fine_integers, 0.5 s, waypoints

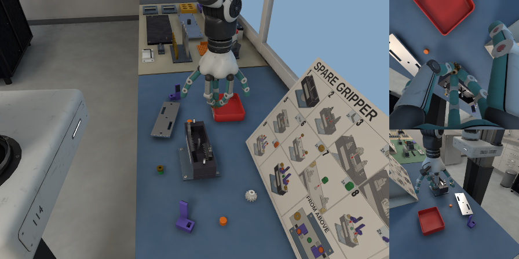R 460 371 128, 0 0 -100, -2 -100 0, 11, tips 0 -13 146, 90 -29 144, 8 12 147, -7 10 146, -91 -30 144. Camera 364 -261 548, 4 77 -64, 100 -6 0
45965,37122,12805,31365,-362,-14,1087,0,-1333,14628,9041,-2903,14407,817,1171,14730,-745,1028,14592,-9097,-2964,14400

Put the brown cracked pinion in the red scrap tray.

50635,46838,9405,31391,1174,83,0,0,-594,14210,8941,-2904,14506,371,672,14345,-401,563,14310,-9003,-2879,14489
